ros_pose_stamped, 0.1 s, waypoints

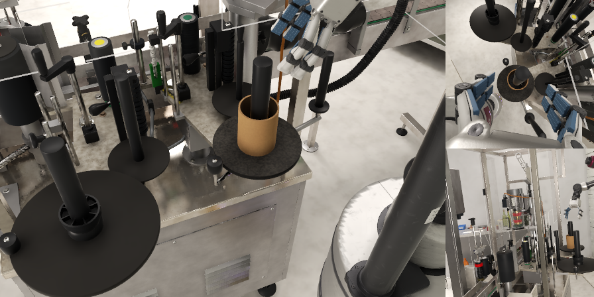R 338 147 1288, 18 47 -86, 94 -35 0, 106. Camera -248 501 1755, 64 -25 -73, -37 -93 -1
pose: {position: {x: 0.3385, y: 0.1473, z: 1.2881}, orientation: {x: -0.793, y: -0.550, z: -0.216, w: 0.147}}
gripper: {position: 0.1057}

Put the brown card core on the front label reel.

pose: {position: {x: 0.3381, y: 0.1447, z: 1.3072}, orientation: {x: -0.792, y: -0.550, z: -0.216, w: 0.150}}
